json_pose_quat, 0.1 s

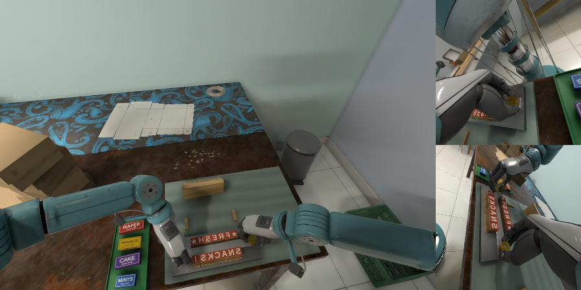R 324 -153 799, 0 0 -100, 63 78 0, 18, tips 13 30 124, 24 63 125, 6 64 125. L 327 67 798, 0 0 -100, 84 54 0, 18, tips 16 -30 124, 23 -64 125, 6 -63 125. Base. Camera 129 -15 1421, 69 -12 -72, -18 -98 0
{"right": {"position": [0.324, -0.153, 0.799], "rotation": [0.000, -0.333, -0.943, 0.002], "gripper": 0.018, "thumb": [0.013, 0.030, 0.124], "index": [0.024, 0.063, 0.125], "middle": [0.006, 0.064, 0.125]}, "left": {"position": [0.327, 0.067, 0.798], "rotation": [0.002, -0.479, -0.878, 0.001], "gripper": 0.018, "thumb": [0.016, -0.030, 0.124], "index": [0.023, -0.064, 0.125], "middle": [0.006, -0.063, 0.125]}, "base": [0.000, 0.000, 0.000]}

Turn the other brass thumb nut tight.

{"right": {"position": [0.325, -0.154, 0.800], "rotation": [0.001, -0.465, -0.885, 0.001], "gripper": 0.003, "thumb": [0.018, 0.049, 0.118], "index": [0.022, 0.052, 0.122], "middle": [0.006, 0.055, 0.122]}, "left": {"position": [0.327, 0.067, 0.799], "rotation": [0.002, -0.599, -0.801, -0.001], "gripper": 0.003, "thumb": [0.016, -0.053, 0.115], "index": [0.021, -0.051, 0.121], "middle": [0.006, -0.052, 0.120]}}
